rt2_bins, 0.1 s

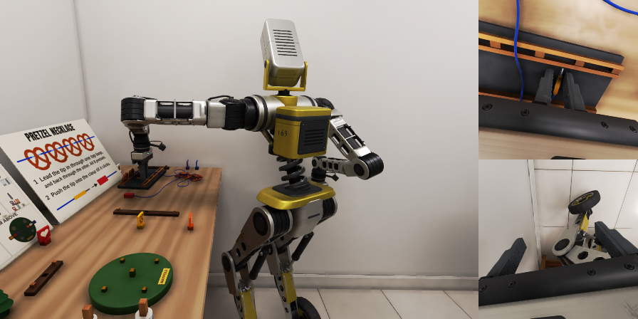R 80 -302 661, 0 -2 -100, -96 30 0, 110. L 427 427 806, -1 -1 -100, -81 58 0, 17. Base. Camera -709 678 1208, 80 -53 -27, -54 -84 4

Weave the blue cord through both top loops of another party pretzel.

0 128 128 128 128 128 128 0 131 133 129 128 128 128 215 128 128 128
